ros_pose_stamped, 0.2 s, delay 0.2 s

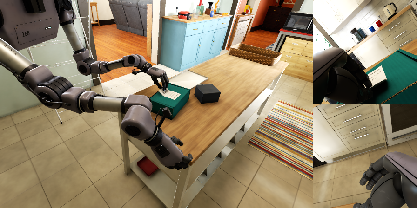R 766 -241 120, 43 66 -62, 59 -72 -36, 34, tips 15 22 124, 23 72 125, 5 72 125, -13 72 122, -33 73 109. L 612 199 101, 47 -16 -87, -82 28 -49, 0, tips 15 -41 125, 21 -54 125, 5 -56 124, -11 -52 122, -29 -52 109. Base. Camera 728 -640 592, -14 80 -58, 98 21 5
right_pose: {position: {x: 0.7665, y: -0.2412, z: 0.1197}, orientation: {x: -0.869, y: -0.230, z: -0.325, w: 0.294}}
right_gripper: {position: 0.0343}
right_thumb: {thumb_x: 0.0148, thumb_y: 0.0225, thumb_z: 0.1245}
right_index: {index_x: 0.0227, index_y: 0.0719, index_z: 0.1254}
right_middle: {middle_x: 0.0050, middle_y: 0.0718, middle_z: 0.1254}
right_ring: {ring_x: -0.0130, ring_y: 0.0720, ring_z: 0.1217}
right_little: {little_x: -0.0334, little_y: 0.0727, little_z: 0.1089}
left_pose: {position: {x: 0.6118, y: 0.1991, z: 0.1006}, orientation: {x: -0.563, y: 0.786, z: -0.208, w: 0.147}}
left_gripper: {position: 0.0000}
left_thumb: {thumb_x: 0.0149, thumb_y: -0.0409, thumb_z: 0.1247}
left_index: {index_x: 0.0211, index_y: -0.0544, index_z: 0.1246}
left_middle: {middle_x: 0.0050, middle_y: -0.0556, middle_z: 0.1244}
left_ring: {ring_x: -0.0112, ring_y: -0.0521, ring_z: 0.1220}
left_little: {little_x: -0.0291, little_y: -0.0521, little_z: 0.1092}
base: {forward: 0.0000, left: 0.0000, turn_left: 0.000}

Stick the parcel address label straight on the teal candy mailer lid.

right_pose: {position: {x: 0.7668, y: -0.2416, z: 0.1201}, orientation: {x: -0.869, y: -0.230, z: -0.325, w: 0.294}}
right_gripper: {position: 0.0338}
right_thumb: {thumb_x: 0.0149, thumb_y: 0.0225, thumb_z: 0.1245}
right_index: {index_x: 0.0224, index_y: 0.0719, index_z: 0.1253}
right_middle: {middle_x: 0.0050, middle_y: 0.0711, middle_z: 0.1253}
right_ring: {ring_x: -0.0126, ring_y: 0.0721, ring_z: 0.1217}
right_little: {little_x: -0.0336, little_y: 0.0719, little_z: 0.1089}
left_pose: {position: {x: 0.6161, y: 0.1969, z: 0.1033}, orientation: {x: -0.576, y: 0.807, z: -0.104, w: 0.076}}
left_thumb: {thumb_x: 0.0148, thumb_y: -0.0407, thumb_z: 0.1248}
left_index: {index_x: 0.0211, index_y: -0.0537, index_z: 0.1247}
left_middle: {middle_x: 0.0050, middle_y: -0.0547, middle_z: 0.1246}
left_ring: {ring_x: -0.0112, ring_y: -0.0526, ring_z: 0.1215}
left_little: {little_x: -0.0291, little_y: -0.0532, little_z: 0.1092}
base: {forward: 0.0000, left: 0.0002, turn_left: 0.000}
